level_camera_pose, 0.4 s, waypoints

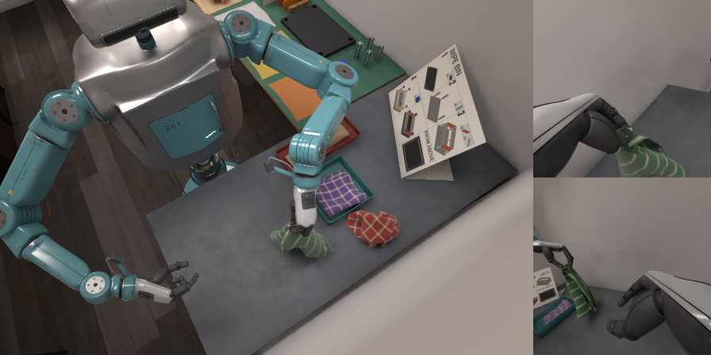R -253 823 119, 62 50 61, 71 -4 -70, 17, tips 15 25 124, 15 69 125, 7 43 75. L 39 752 225, -20 98 -8, -25 3 97, 0, tips 16 -44 122, 20 -57 125, 4 -52 123. Base. Camera 1781, -4 90 44, 100 5 0
R437706280562550561571496430017t500500500i500500500m500500500 L510688306480598492475503597000t500500500i500500500m500500500 B500500500

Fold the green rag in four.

R438704282567538563569498428017 L500673309470595492482503598000t502482492i500517493m500504498
